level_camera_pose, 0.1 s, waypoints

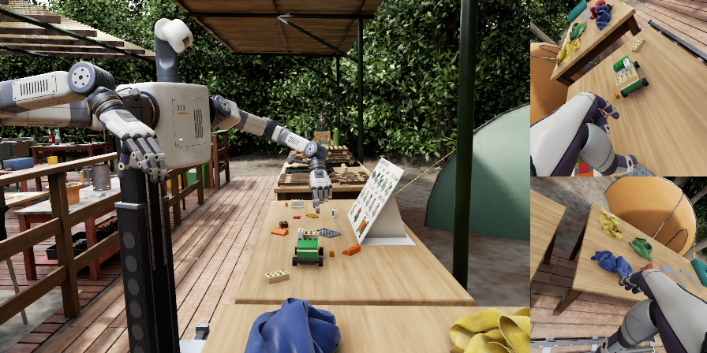R -260 112 829, 0 100 0, 88 0 -48, 96, tips 15 -12 123, 21 106 124, 4 106 125, -13 107 122, -28 104 102. L 176 344 1457, -1 100 0, -1 0 100, 43, tips 15 -7 124, 15 -86 126, 7 -44 74, -10 -40 66, -22 -39 60. Base. Camera 468, -1 15 99, 100 4 0
R435528457500600500588500452096t500500500i500500500m500500500r500500500l500500500 L544586614499600500499500600043t500500500i500500500m500500500r500500500l500500500 B500500500

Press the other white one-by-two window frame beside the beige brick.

L551587631499600499494500600044
